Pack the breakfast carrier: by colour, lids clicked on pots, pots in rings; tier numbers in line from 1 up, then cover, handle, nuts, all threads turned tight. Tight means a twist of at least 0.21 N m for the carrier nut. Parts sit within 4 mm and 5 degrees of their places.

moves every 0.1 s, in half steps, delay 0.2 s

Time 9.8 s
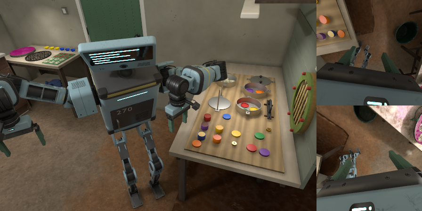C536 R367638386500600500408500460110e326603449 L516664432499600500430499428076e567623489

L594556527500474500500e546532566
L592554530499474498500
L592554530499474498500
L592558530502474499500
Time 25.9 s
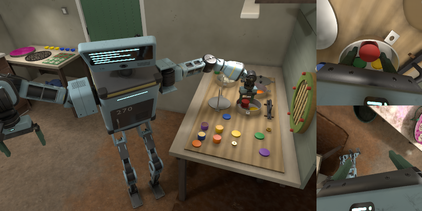C536 R367638386500600500408500460110e326603449 L646730566501600499600499494066e572653580

L492484415494496500510
L490494397494496502500
L490496389494494502500
L489498387492494500500
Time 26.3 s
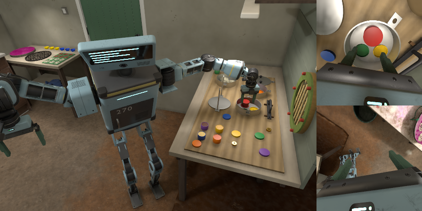C536 R367639386500600500408500460110e326603449 L644724552501600495600499496076e573652579

L489498385492494500500
L489500387494494500500
L489500387494494500500
L491500385492494500500
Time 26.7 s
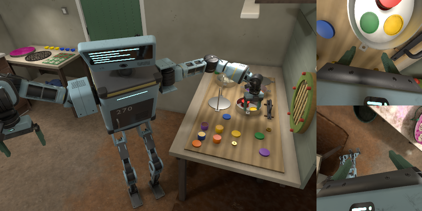C536 R367638386500600500408500460110e326603449 L642724527501600490600499501076e578651571

L491500385492494500500
L491498387491494498500
L489498387491496498500
L489500387494496500500
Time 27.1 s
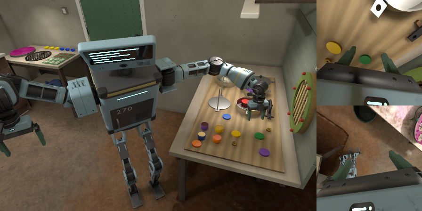C536 R367638386500600500408500460110e326603449 L639724502502599485600499506076e582651558

L489500387494494500500
L489498387492494500500e513498422
L490498389492494500500e508496419
L491496395493494498500e503500423
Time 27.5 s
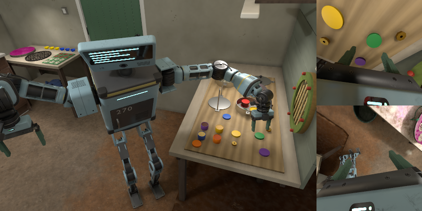C536 R367638386500600500408500460110e326603449 L637724477503598480600499510076e585651542

L490500407494496500500e498500428
L495502433494496500500e497506449
L498500459e498504468
L498500484
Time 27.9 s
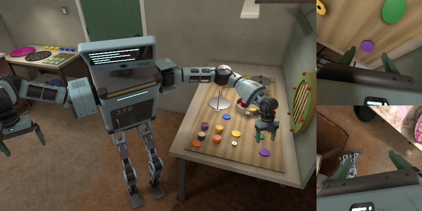C536 R367638386500600500408500460110e326603449 L635723456503597475599500513076e585652527

hold
hold
hold
hold
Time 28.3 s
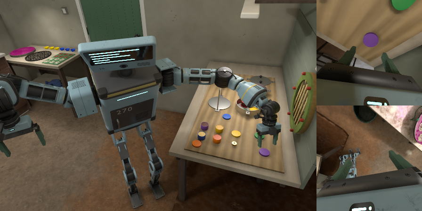C536 R367638386500600500408500460110e326603449 L634723452504597474599500514076e585652525

L500508500
L500520500
L501538498500502500500
L501550498
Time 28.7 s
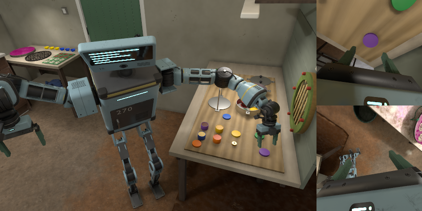C536 R367638386500600500408500460110e326603449 L634725452504596474599500514076e585652525

L500554500
L500548500
L500534500
L500522500
